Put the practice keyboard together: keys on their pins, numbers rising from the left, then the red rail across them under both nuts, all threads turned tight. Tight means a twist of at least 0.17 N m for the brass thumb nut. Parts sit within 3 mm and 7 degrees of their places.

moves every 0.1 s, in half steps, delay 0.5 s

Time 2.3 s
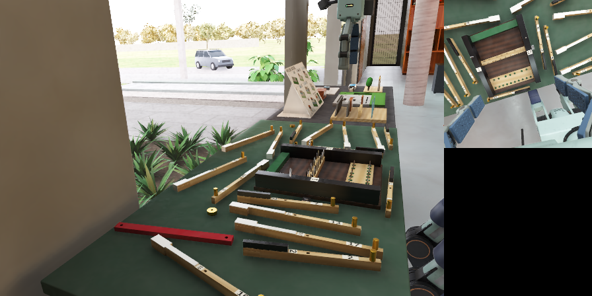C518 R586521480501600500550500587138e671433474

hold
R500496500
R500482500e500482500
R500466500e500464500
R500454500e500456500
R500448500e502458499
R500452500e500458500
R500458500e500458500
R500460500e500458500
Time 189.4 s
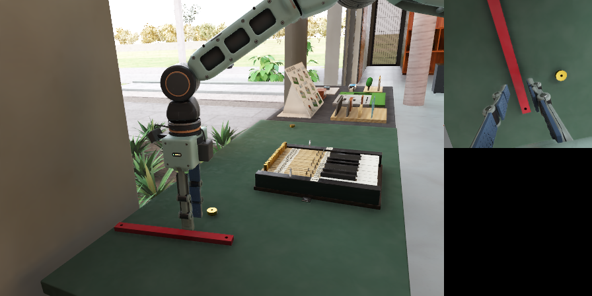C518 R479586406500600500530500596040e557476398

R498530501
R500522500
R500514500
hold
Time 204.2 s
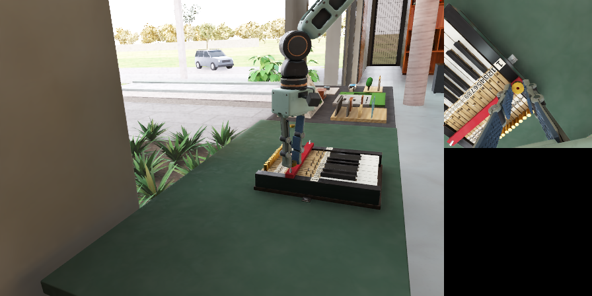C518 R542574451500600500419500441024e606445442

R499506498
R501508498
R501508498
R500506500
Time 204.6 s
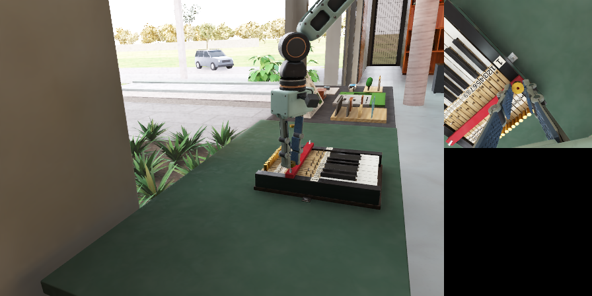C518 R541575452500600500419500441024e606446443

R500506500
R500506500
R500506500
R500504500
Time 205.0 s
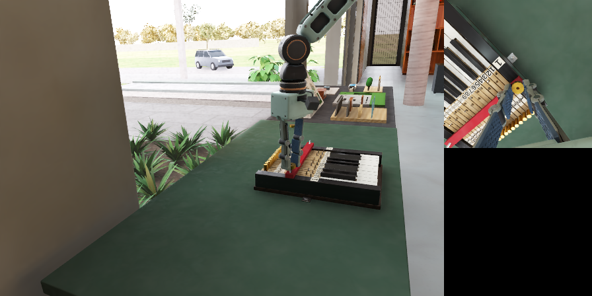C518 R541577451500600500419500441024e605447443

R502504499
R502506499
R500500500
hold
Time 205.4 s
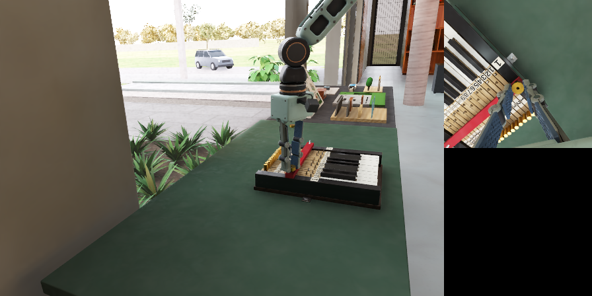C518 R541578451500600500419500441024e605448444

hold
hold
hold
hold
R500500500500506500500
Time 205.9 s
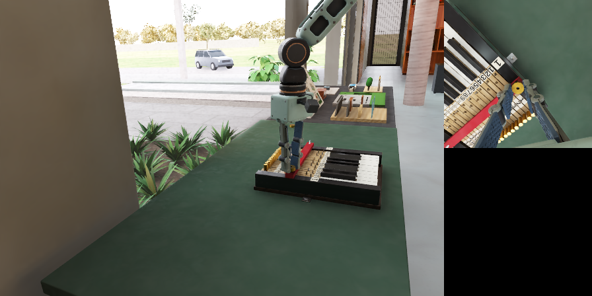C518 R541578451500600500419500441024e605448444

R500500500500544500500
R500500500500584500500
R500500500500600500500
R500500500498602501500
R500500500499602502500
R500500500501602502500
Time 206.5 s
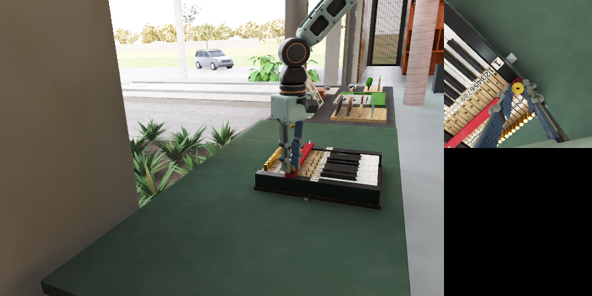C518 R541578451500600500415500447024e605447443

R498500501501602502500
R498500501501604502500
R498500501501602502500
R498500501500602500500
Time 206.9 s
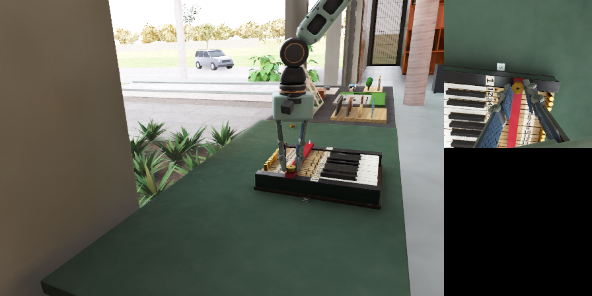C518 R542578451500600499402500519024e600444438

R498500501500602500500
R496500501501602502500
R496500501501602502500
R497500503501602502500
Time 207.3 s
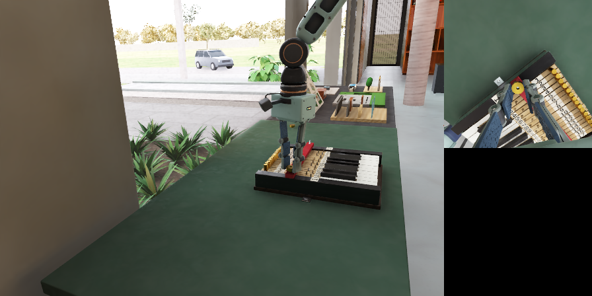C518 R542578451500600500452500588024e594441429

R497500503501604502500
R497500503501602502500
R497500503501604502500
R497500503501604502500
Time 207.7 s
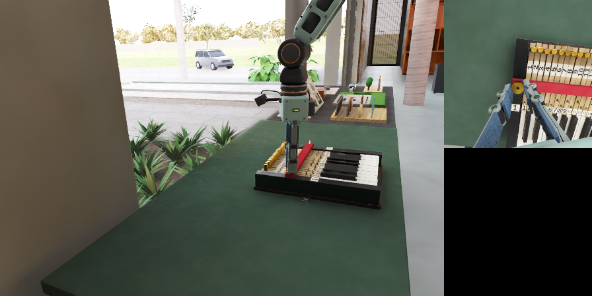C518 R542578451500600500518500598024e591440424

R499500504501602502500
R499500504501604502500
R499500504501602502500
R499500504501604502500
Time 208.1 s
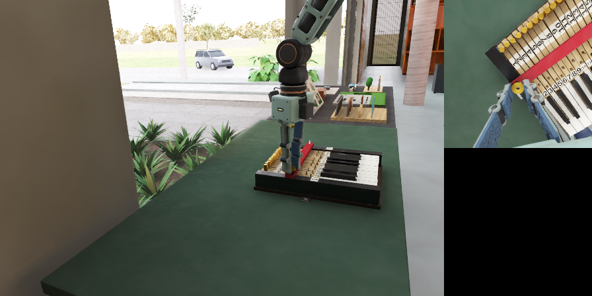C518 R542578451501600500582499557024e586440417

R501500504501602502500
R501500504501602502500
R501500502502602501500
R501500502502604501500
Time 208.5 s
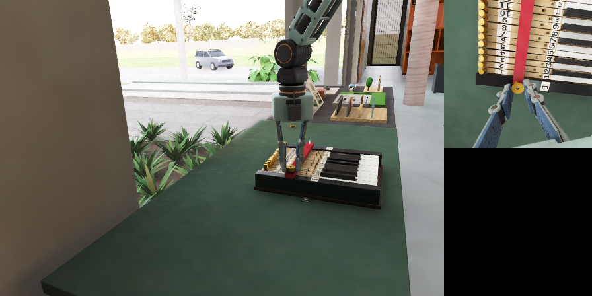C518 R542578451501600500598499481024e580441410

R502500501501604502500
R502500501500594500500
R502500501502558499500
R502500501502520499500
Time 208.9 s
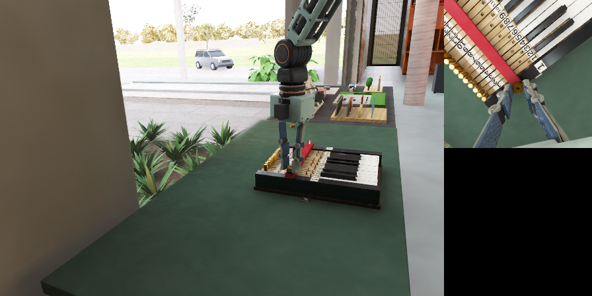C518 R541578451500600499548499412024e575444402

hold
hold
R502500501499496498510
R502500501499486498508
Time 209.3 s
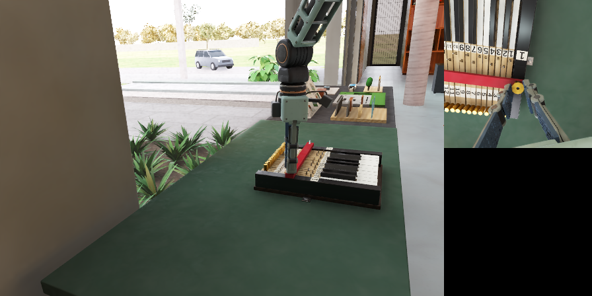C518 R541578451499600500486500401024e571446396

R502500499502448499500
R499500498502410499500
R500498500502394499500
R498500501502392499500
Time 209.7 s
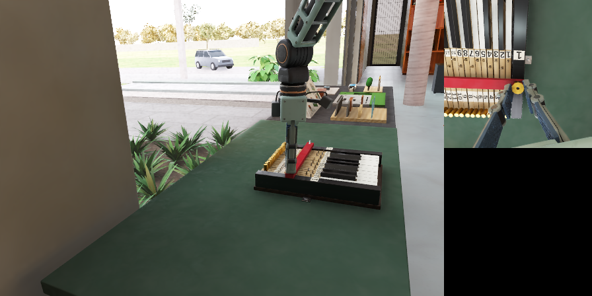C518 R541578451500600500485500401025e571447396

R498500501502394499500
R500500500502394499500
R500498500500392500500
R500500500500394500500
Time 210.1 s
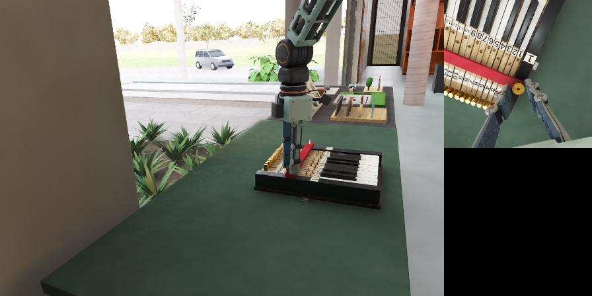C518 R542578451500600501541500409032e575444401

R500500500502392499500
R500500500502392499500
R500500500502392499500
R500500500501394498500
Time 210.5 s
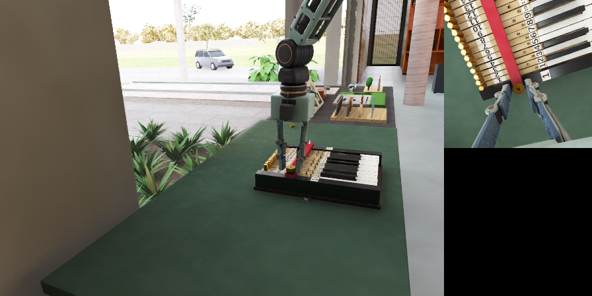C518 R541578451499600501591501458032e578442406

R502500499501394498500
R500500500500394500500
R500500500500392500500
R500500500502394499500
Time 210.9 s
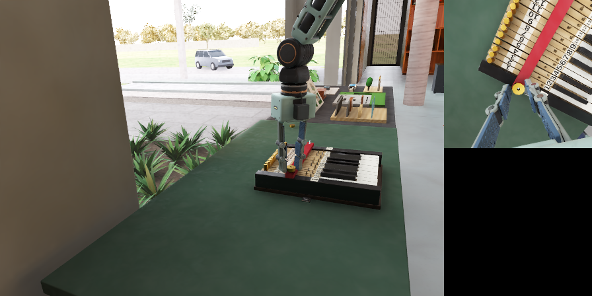C518 R541578451499600501593501537032e583440413

R500500500502394499500
R502500499500392500500
R500500500500392500500
R500500500502392499500
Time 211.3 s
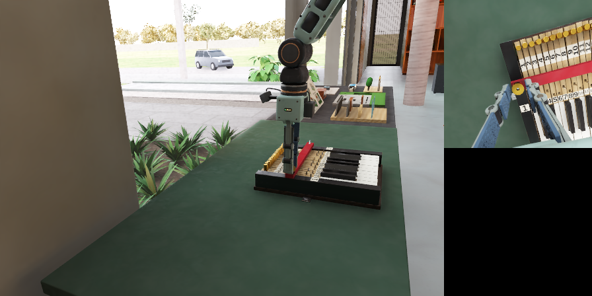C518 R541578451499600500526500597032e590440422

R500500500502394499500
R500502500502394499500
R500502500502392499500
R500500500502394499500
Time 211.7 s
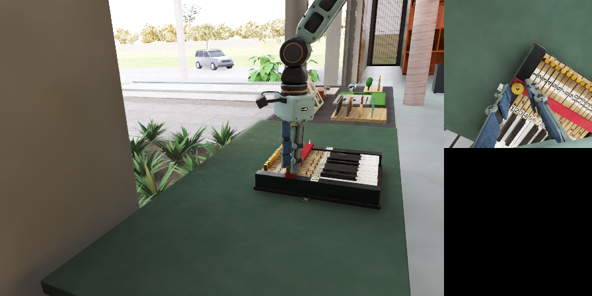C518 R542578451498600499456500590032e594441428

R500500500500394500500
R500500500500398500500
R502500501502422499500
R500498500501452498500
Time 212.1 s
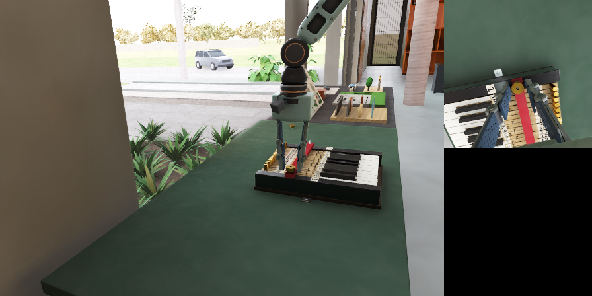C518 R541578451499600499402499519032e600444437

R499498498499478498500
hold
hold
R502502499500500500468
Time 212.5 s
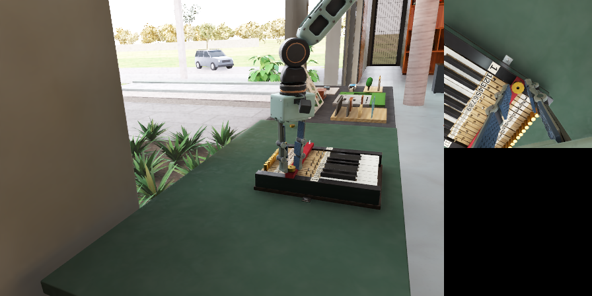C518 R542578452500600500414500450032e605447443

hold
R500500500
hold
hold
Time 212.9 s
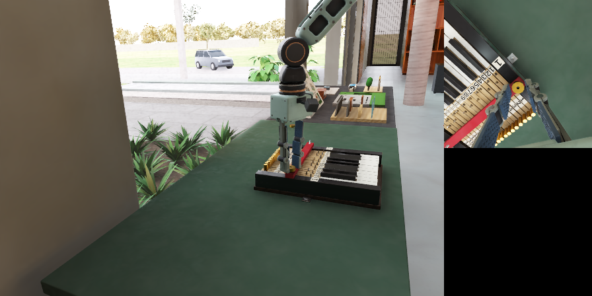C518 R541578451501600499419500441032e605448444

hold
hold
hold
R501500502500544500500
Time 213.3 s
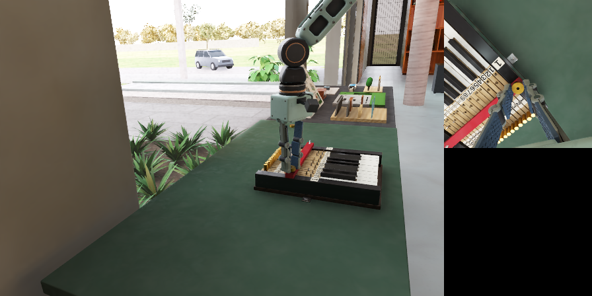C518 R541578451501600499419500441025e605448444

R501500502500588500500
R501500502500604500500
R501498502500604500500
R500498500500602500500
R500498500502602499500e480488473
R500498500501602498500
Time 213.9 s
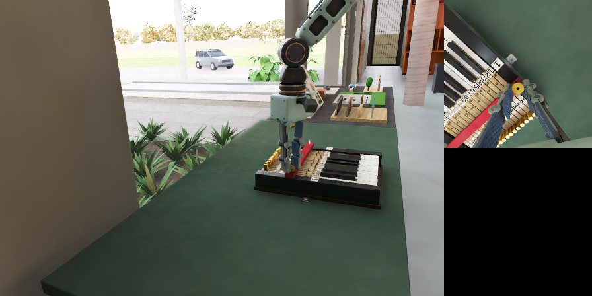C518 R541578451501600499412500452024e604447443

R501498502500604500500
R501498502500604500500
R501498502499604498500
R499498502499602498500
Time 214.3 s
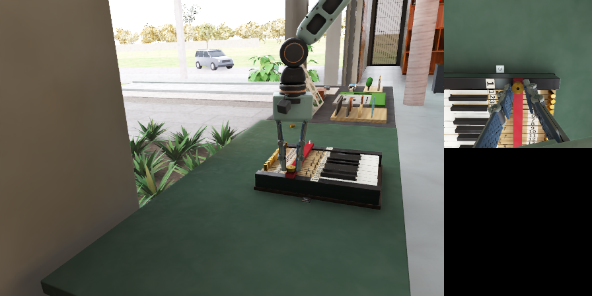C518 R542578451500600499404500528024e599444436

R499498502500602500500
R499498502500602500500
R499498502500602500500
R499498502500604500500
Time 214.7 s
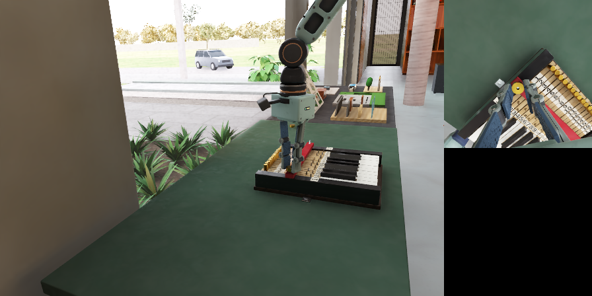C518 R542578451500600499452501588024e595441430

R499498502500604500500
R499498502500602500500
R501498502500602500500
R501498502500602500500
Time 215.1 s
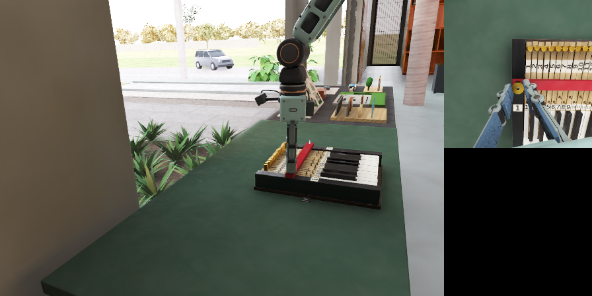C518 R542578451501600499537500593024e589440422

R501498502500602500500
R501498502500604500500
R501498502502602499500
R501498502502604499500
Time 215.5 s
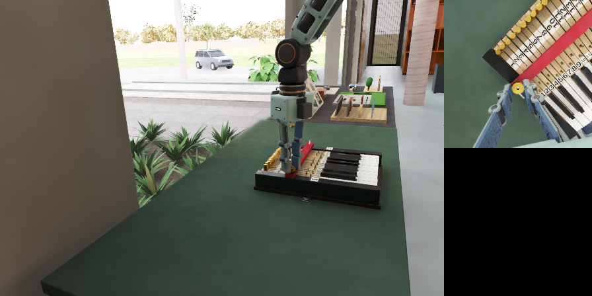C518 R542578451501600499588500548024e585440417

R501498502499604498500
R501498502499602498500
R501498502501602498500
R501498502501602498500
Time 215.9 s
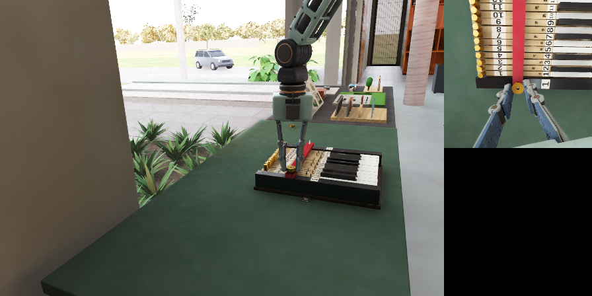C518 R542578451500600499593499463024e579442408

R501498502500594500500
R501498502500560500500
hold
hold
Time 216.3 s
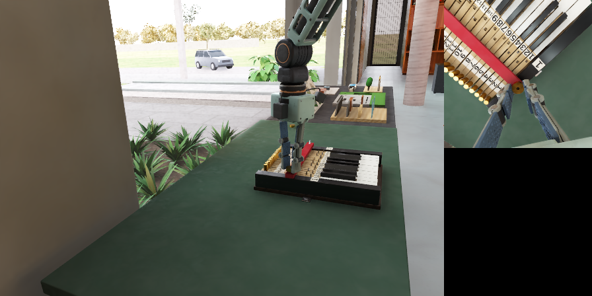C518 R542578451500600499548499412024e576443403

R500498500500500500500
hold
hold
R501498502500494500510
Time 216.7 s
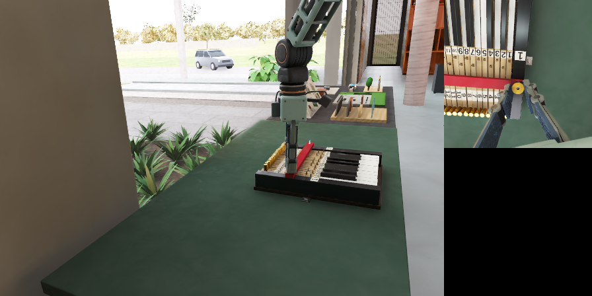C518 R541578451500600499486499401024e572446397

R501498502500484500508
R502500499500450500500
R501502498500412500500
R502500499502394499500
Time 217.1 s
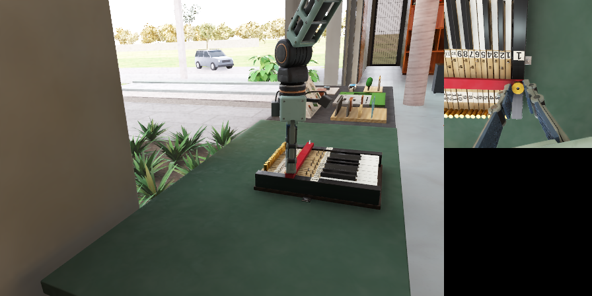C518 R541578451500600499484499401024e572446397

R500500500500392500500
R500500500500392500500
R500500500500394500500
R499498498500394500500
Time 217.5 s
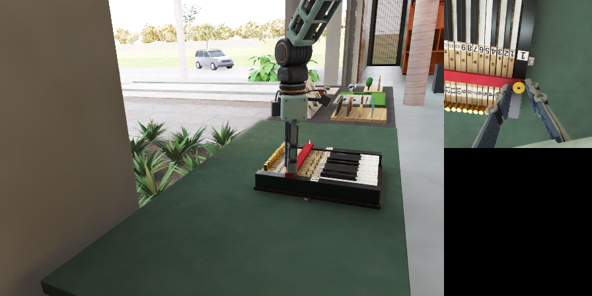C518 R542578451500600499511499401032e574445400

R500500500500394500500
R500500500500394500500
R500500500501392502500
R500500500501394502500
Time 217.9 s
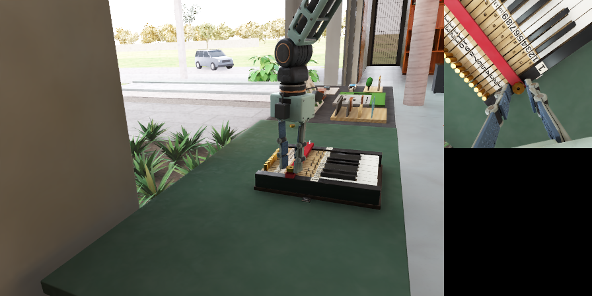C518 R542578451500600500580499441032e579442407

R500500500500394500500
R498500501500394500500
R500500500500392500500
R502500499500392500500
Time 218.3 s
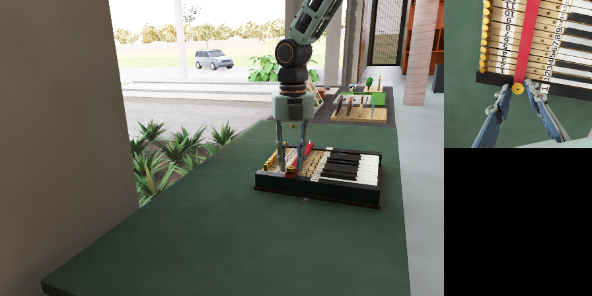C518 R542578451500600500598500518032e584440414

R500500500500394500500
R500500500500394500500
R500500500500394500500
R500500500500392500500
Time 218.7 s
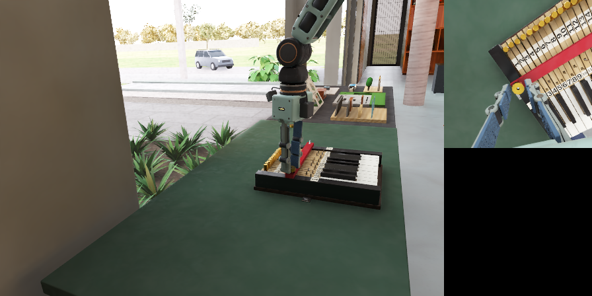C518 R541578451500600500563501578032e588440420

R500500500501392502500
R500500500501394502500
R502500499500394500500
R500500500500392500500
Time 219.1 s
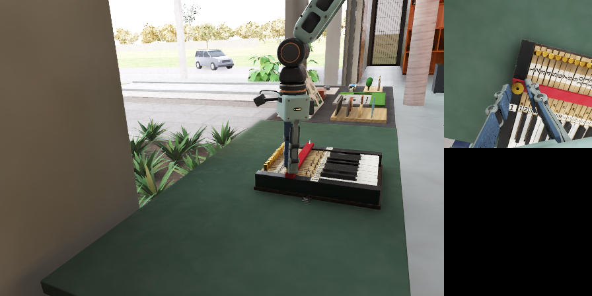C518 R542578451500600499476501597032e594441429

R500502500500394500500
R500500500501394502500
R500500500501398502500
R502502499502424499500
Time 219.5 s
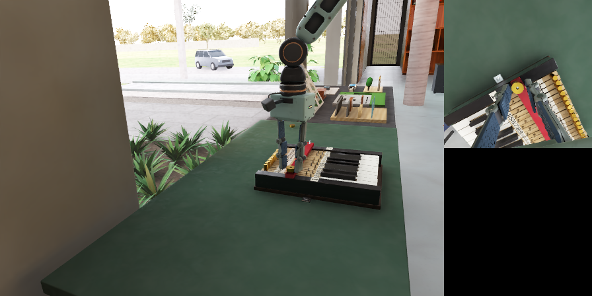C518 R542578451500600499418501557032e598443434

R500502500502452499500
R499500498500478500500
R500500500500494500500
hold
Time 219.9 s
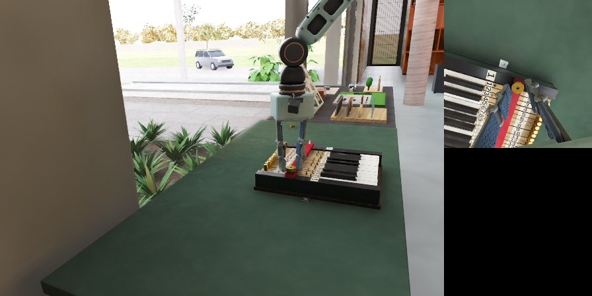C518 R541578451500600499405500470032e604447442

R500500500500500500468
hold
hold
hold
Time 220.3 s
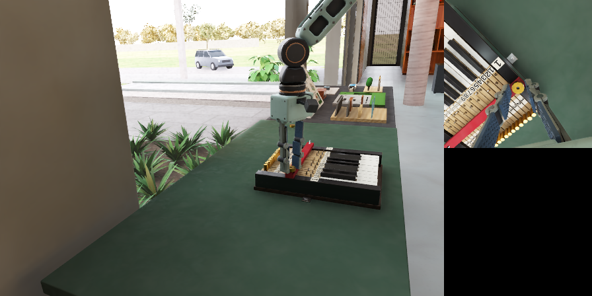C518 R542578451501600500419500441032e605448444

hold
hold
hold
hold
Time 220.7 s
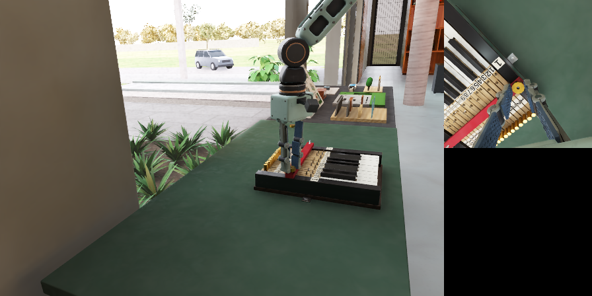C518 R541578451501600500419500441025e605448444

R501500502500544500500
R501500502500588500500
R500500500500602500500
R500500500500602500500
R500500500500602500500
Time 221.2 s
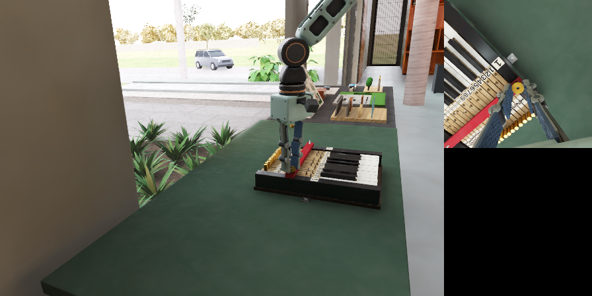C518 R541578451501600500419500441024e605448444

R500500500502604499500
R500500500502604499500
R500500500500604500500
R500500500500602500500
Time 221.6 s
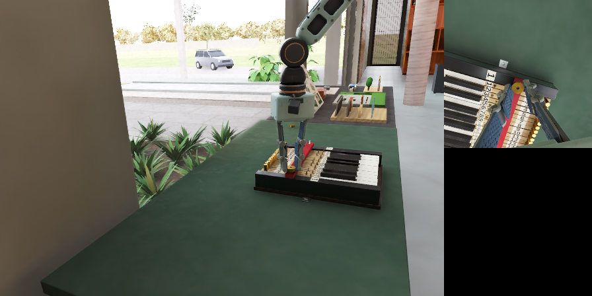C518 R542578451501600499400501499024e602445440

R498500501499602498500
R498500501499602498500
R499500502500602500500
R499498502500602500500
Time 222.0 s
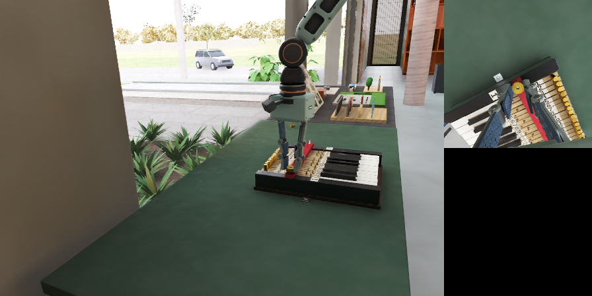C518 R542578451501600500429501570024e597442433

R499498502500602500500
R499498502500602500500
R499498502500602500500
R499498502500602500500e485500477
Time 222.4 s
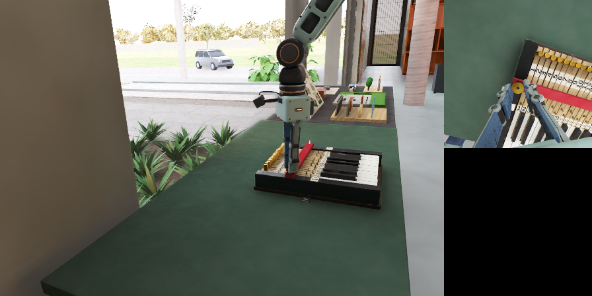C518 R542578451501600499499501600024e592441426

R499498502500602500500
R499498502500602500500
R501498502502602499500
R501498502502604499500
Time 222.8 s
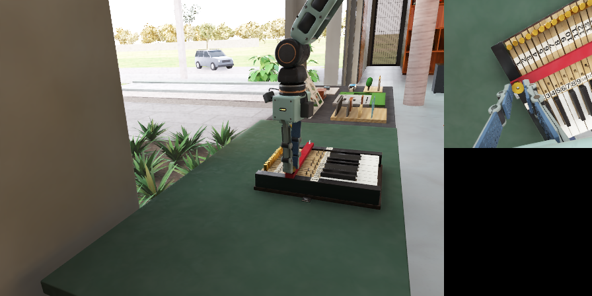C518 R542578451501600499577500564024e586440418

R501498502502604499500
R501498502500602500500
R501498502500604500500
R501498502501602498500
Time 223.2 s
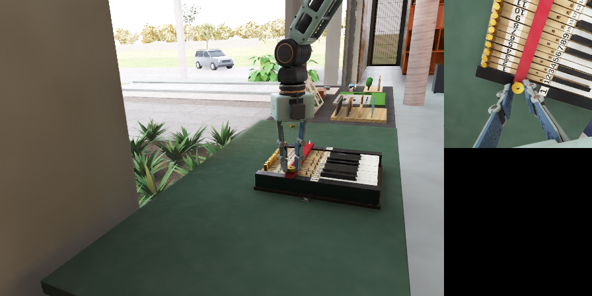C518 R542578451501600498600499501024e583441414

R501498502501602498500
R501498502499604498500
R502498501500596500500
R502498501500558500500
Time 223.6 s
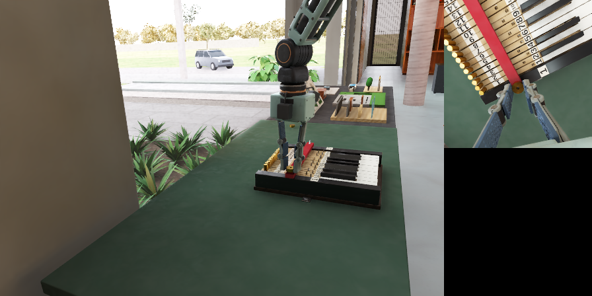C518 R541578451499600499564499423024e577443405

R501498502499520498500
hold
R502498501500498500500
hold
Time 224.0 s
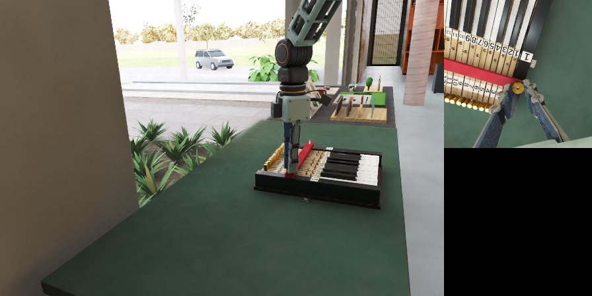C518 R541578451500600499493499400024e572446398

hold
R502498501500494500510
R502498501500484500508
R502500499500448500500
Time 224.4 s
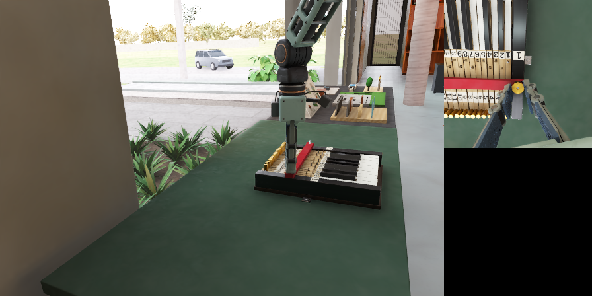C518 R541578451500600499483499401024e572446397

R499502498500412500500
R500500500502394499500
R500500500500392500500
R499500498500392500500
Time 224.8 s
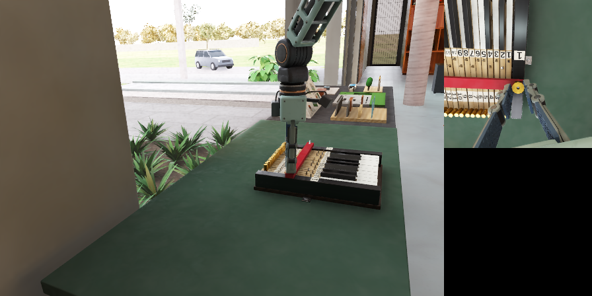C518 R542578452500600500486500401030e572446397

R500500500500394500500
R500498500500392500500
R500500500500392500500
R500500500500394500500
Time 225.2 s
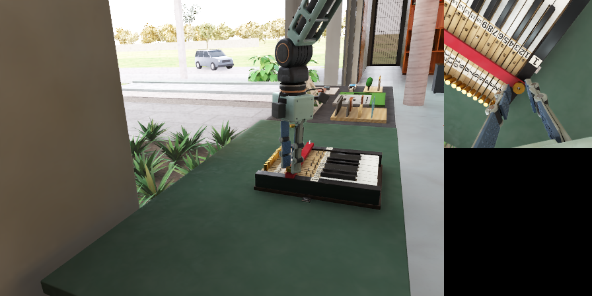C518 R542578452500600500550500413032e575444402

R500500500500394500500
R500500500500392500500
R500500500500392500500
R500500500500394500500
